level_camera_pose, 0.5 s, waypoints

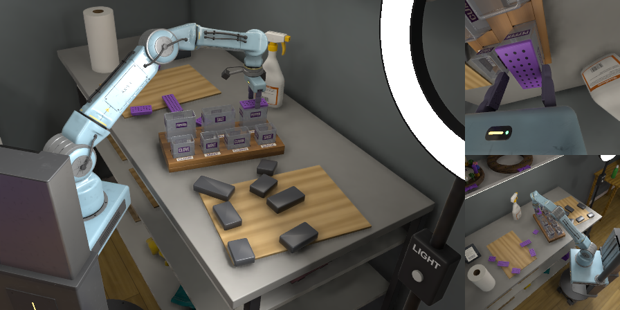R 90 794 1438, 0 100 0, -30 0 95, 59. Base. Camera 936, 2 59 81, 100 -3 0
R522698609500600500470500595059 B500500500

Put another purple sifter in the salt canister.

R508690618495600509486491599062
